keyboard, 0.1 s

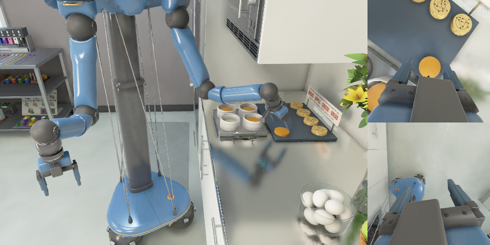R -429 636 669, 0 100 0, -89 0 -46, 94. L 461 616 1060, 49 83 27, 47 0 -88, 78. Base. Camera 680, -1 50 87, 100 1 0

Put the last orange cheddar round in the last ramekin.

L> d1 s1
